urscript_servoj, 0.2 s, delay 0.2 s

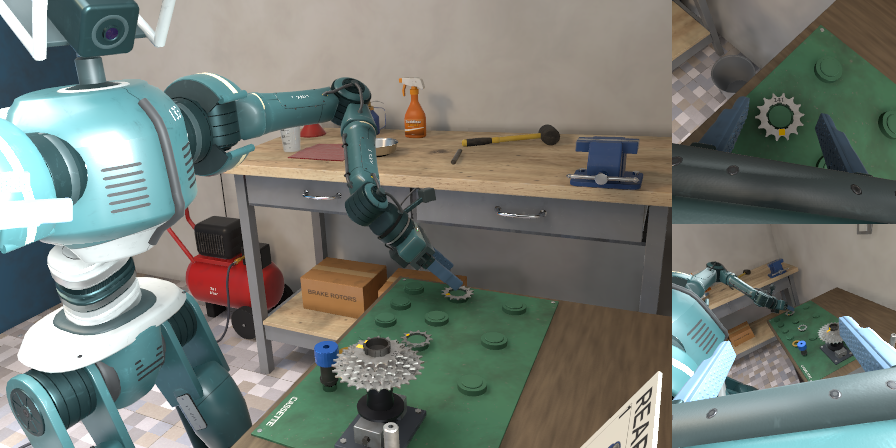R joints 13 42 53 128 -48 98 -13, 266 -289 390, 32 93 -19, 94 -34 -6, 110. L joints 91 68 -125 125 22 -72 -69, 450 364 54, 61 36 -71, 50 -86 0, 71. Torso joints 433. Base. Camera 792 -633 536, -47 82 -33, 88 48 -7
servoj([0.2233, 0.7413, 0.9216, 2.2359, -0.8369, 1.7130, -0.2182]) # right
rq_move(0) # right
servoj([1.5918, 1.1932, -2.1773, 2.1766, 0.3786, -1.2578, -1.2047]) # left
rq_move(90) # left
set_torso([0.433])
set_base([0.000, 0.000, 0.0000])

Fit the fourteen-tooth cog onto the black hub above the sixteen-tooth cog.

servoj([1.5730, 1.2014, -2.1595, 2.1741, 0.3731, -1.2547, -1.2108]) # left
set_base([0.000, 0.000, 0.0002])
